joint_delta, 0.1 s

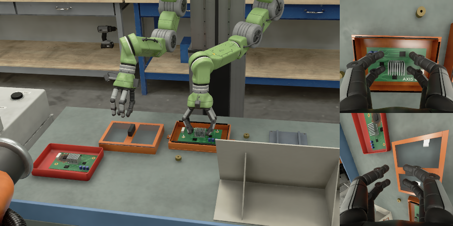R joints 11 -24 56 81 31 -103 -152, 535 -289 137, 46 -10 -88, -88 10 -46, 29, tips 19 -23 147, 18 22 146, -18 22 146, -18 -22 146. L joints -29 -21 74 40 23 -97 149, 492 0 56, 24 0 -97, 0 -100 0, 52, tips 19 34 147, 18 -34 147, -18 -33 147, -18 33 147. Torso joints 814. Base. Camera 1821 212 917, -84 -20 -50, -21 98 -5

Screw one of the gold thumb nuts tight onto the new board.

R500500500500500500500501t500501500i500500500m500500500r500500500 L524477564497559412510486t500493500i500507500m500506500r500494500 B500500500
